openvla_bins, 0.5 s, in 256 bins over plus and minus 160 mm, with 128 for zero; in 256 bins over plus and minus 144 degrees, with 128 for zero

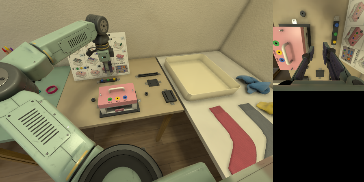R -164 -113 623, 0 66 75, -18 -74 65, 27. Base. Camera 547, 0 -66 -75

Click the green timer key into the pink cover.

98 124 213 128 128 128 57 128 128 128
